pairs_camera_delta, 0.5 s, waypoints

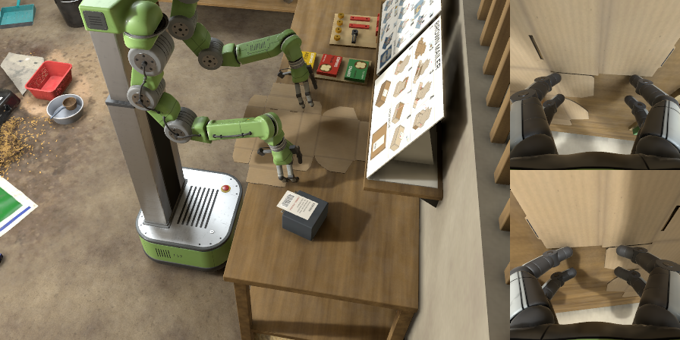R 140 4 1923, 39 58 71, 19 -81 56, 60, tips 18 -38 138, 18 38 139, -18 38 139, -18 -37 139. L 219 -300 2169, 36 72 60, 20 -69 70, 100, tips 19 58 146, 18 -58 147, -18 -58 147, -18 58 147. Base. Camera 2286, -4 -65 -76

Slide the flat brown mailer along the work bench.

R: position x=+13 y=-26 z=-20 rotation rx=-0.8 ry=-7.7 rz=-4.6 grip=-12 thumb thumb_x=+0 thumb_y=+5 thumb_z=-7 index index_x=+0 index_y=-7 index_z=-8 middle middle_x=+0 middle_y=-7 middle_z=-8 ring ring_x=+0 ring_y=+6 ring_z=-8 | L: position x=-30 y=-1 z=-21 rotation rx=-0.4 ry=-0.4 rz=+0.3 thumb thumb_x=+1 thumb_y=+0 thumb_z=+0 index index_x=+0 index_y=+0 index_z=+0 middle middle_x=+0 middle_y=+0 middle_z=+0 ring ring_x=+0 ring_y=+1 ring_z=+0
